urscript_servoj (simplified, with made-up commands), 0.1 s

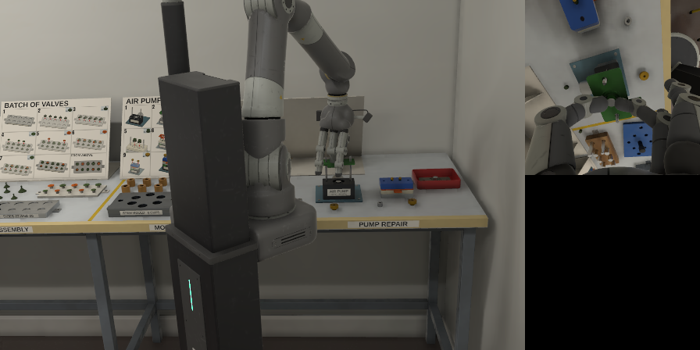R joints -46 12 -22 117 -10 60 152, 460 196 925, -1 0 -100, -84 -54 1, 9, tips 0 -19 157, 30 95 176, 0 14 160, -30 97 176. Torso joints 661. Base. Camera -698 -1167 1521, 51 79 -33, 83 -56 -5
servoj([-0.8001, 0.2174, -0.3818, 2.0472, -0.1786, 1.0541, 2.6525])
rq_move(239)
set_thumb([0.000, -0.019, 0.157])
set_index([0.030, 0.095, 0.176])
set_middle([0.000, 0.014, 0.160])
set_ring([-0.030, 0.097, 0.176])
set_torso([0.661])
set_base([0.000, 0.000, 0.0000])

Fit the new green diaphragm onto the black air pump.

servoj([-0.8001, 0.2180, -0.3814, 2.0476, -0.1774, 1.0514, 2.6534])
rq_move(255)
set_thumb([0.000, -0.012, 0.153])
set_middle([0.000, 0.001, 0.152])
set_ring([-0.030, 0.096, 0.176])
set_base([0.000, 0.000, 0.0003])
